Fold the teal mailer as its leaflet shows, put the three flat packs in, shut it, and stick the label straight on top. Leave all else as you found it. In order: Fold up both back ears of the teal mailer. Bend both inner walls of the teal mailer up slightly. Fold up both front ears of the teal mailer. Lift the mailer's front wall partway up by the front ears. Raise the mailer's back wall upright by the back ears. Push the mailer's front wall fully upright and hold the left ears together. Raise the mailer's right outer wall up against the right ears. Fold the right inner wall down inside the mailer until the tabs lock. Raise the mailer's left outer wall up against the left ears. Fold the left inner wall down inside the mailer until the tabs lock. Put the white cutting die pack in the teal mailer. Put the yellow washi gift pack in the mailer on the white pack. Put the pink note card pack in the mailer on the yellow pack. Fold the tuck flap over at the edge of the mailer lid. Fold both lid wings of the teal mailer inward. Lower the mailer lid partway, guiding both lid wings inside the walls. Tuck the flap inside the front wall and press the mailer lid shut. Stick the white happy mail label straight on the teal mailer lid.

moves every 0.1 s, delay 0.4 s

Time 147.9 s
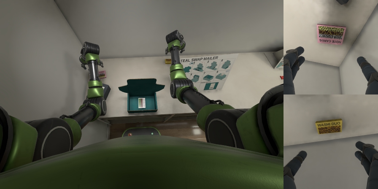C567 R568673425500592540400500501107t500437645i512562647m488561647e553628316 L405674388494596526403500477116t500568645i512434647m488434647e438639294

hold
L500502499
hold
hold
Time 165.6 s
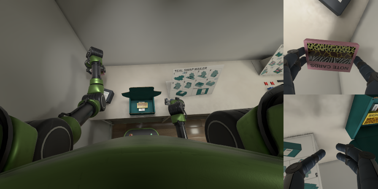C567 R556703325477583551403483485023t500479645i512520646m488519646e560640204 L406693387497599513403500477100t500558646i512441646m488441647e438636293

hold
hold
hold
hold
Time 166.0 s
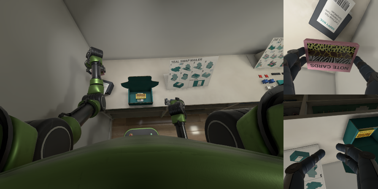C566 R555702330477582552403483485024t500479645i512520646m488519646e558641215 L405691391497599514403500477100t500558646i512441646m488441647e436636304

hold
hold
hold
hold
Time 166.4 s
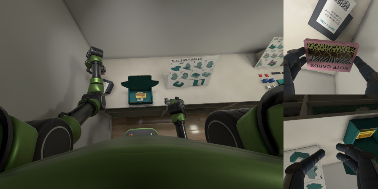C567 R556703327477583551403483485024t500479645i512520646m488519646e559640209 L406693388497599513403500477100t500558646i512441646m488441647e437635298

hold
hold
hold
hold
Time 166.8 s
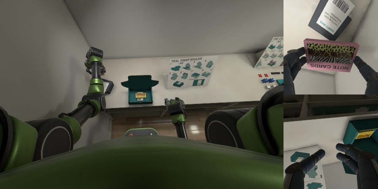C566 R555703328477583552403483485024t500479645i512520646m488519646e558640213 L406692390497599514403500477100t500558646i512441646m488441647e437636302

hold
L509499486501501500500
L518501475502502500500
L529503461503502501500
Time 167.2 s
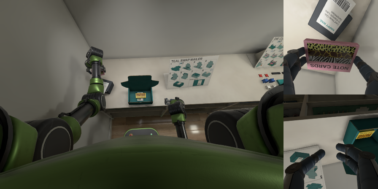C567 R555703327477583551403483485024t500479645i512520646m488519646e558640210 L406692389497599513403500477100t500558646i512441646m488441647e437636300

L536504451503503501500
L541504445503503501500
L544505444504504500500
L545506445504504500500
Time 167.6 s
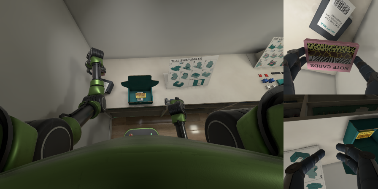C567 R555703328477583551403483485024t500479645i512520646m488519646e558640211 L409692385497599515402500478100t500558646i512441646m488441647e439640293

L547507447504504500500
L549508450504503501500
L551509453504503501500
L555511460504504501500
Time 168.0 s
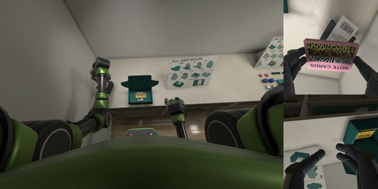C566 R555703328477583551403483485024t500479645i512520646m488519646e558640211 L422694369496598519402500481100t500558646i512441646m488441647e444648273

L559513468504504500500
L563515479504504500500
L565517488504504500500
L567517495505504500500
